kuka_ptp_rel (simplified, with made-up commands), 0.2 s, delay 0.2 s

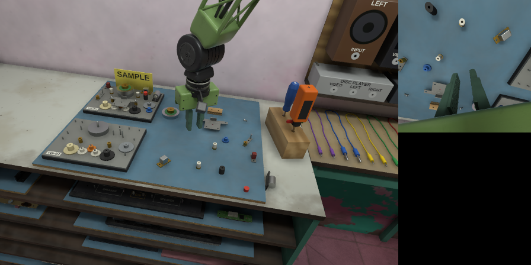R joints 7 40 111 0 29 23, 800 -88 77, 1 0 -100, 49 87 1, 23. Torso joints 620. Base. Camera 437 417 556, 44 -65 -62, -79 -61 8

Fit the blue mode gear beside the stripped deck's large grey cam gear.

PTP_REL {A1 2.85, A2 0.23, A3 2.49, A4 0.13, A5 -2.56, A6 2.78}
